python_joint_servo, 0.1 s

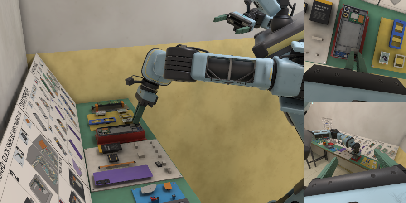R joints 114 120 -62 140 -4 39 -84, 322 -291 361, 54 84 -7, 79 -48 37, 110. L joints 127 9 -107 78 -104 81 101, 624 60 49, 36 22 -91, 51 -86 -1, 9. Torso joints 380. Base. Camera 195 1258 501, 28 -92 -29, -96 -28 -4
right.servo_j([1.996, 2.099, -1.074, 2.439, -0.076, 0.673, -1.460])
right.gripper.move(0.110)
left.servo_j([2.214, 0.160, -1.868, 1.356, -1.813, 1.412, 1.770])
left.gripper.move(0.009)
torso.move(0.380)
base.move(0.000, 0.000, 0.000)

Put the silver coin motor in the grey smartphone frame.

left.servo_j([2.210, 0.159, -1.869, 1.355, -1.815, 1.410, 1.770])
